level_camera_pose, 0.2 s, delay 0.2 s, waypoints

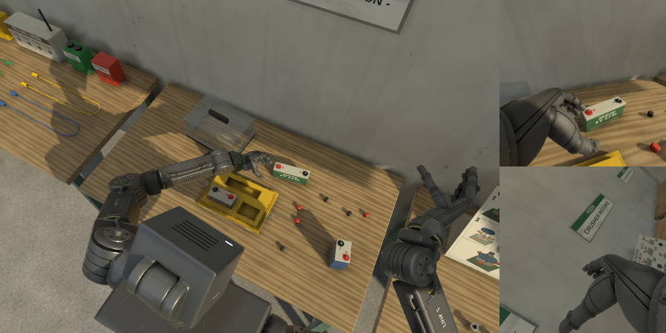R 384 586 332, 3 -13 99, 100 4 -2, 81, tips 13 -10 103, 18 89 104, 3 90 105, -11 90 102, -24 88 86. L 56 1076 616, 59 78 -23, -39 2 -92, 54, tips 13 -7 105, 18 -73 105, 3 -73 105, -10 -73 102, -22 -70 93. Base. Camera 1187, 0 86 50, 100 0 0
R596646333503487599600504498081t500500500i500500500m500500500r500500500l500500500 L514769404559578477461502408054t500500500i500500500m500500500r500500500l500500500 B500500500

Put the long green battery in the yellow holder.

L533771412562576480465503406054i500500501m500501500l500498499
